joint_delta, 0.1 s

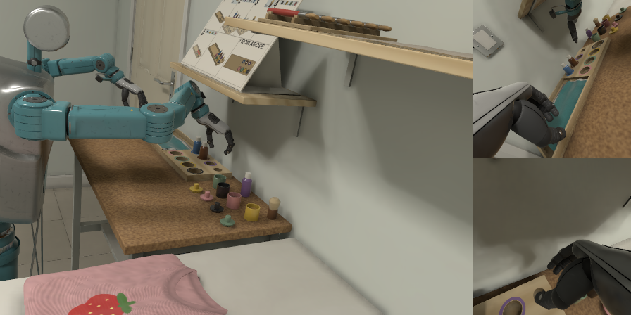R joints 106 18 -82 75 48 -94 113, 711 -128 108, 28 21 -94, 59 -81 0, 46, tips 15 16 125, 21 77 126, 4 77 125. L joints 87 78 -57 122 84 -59 14, 526 288 122, 15 -9 -98, -85 49 -18, 23, tips 15 -28 124, 21 -65 125, 4 -66 125. Torso joints 168. Base. Camera 13 -1403 563, 49 81 -32, 87 -47 15

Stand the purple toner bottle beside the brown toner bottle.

R492549509522494494498501t500500500i500500500m500500500 L500500500500499500500499t500500500i500500500m500499500 B500500500
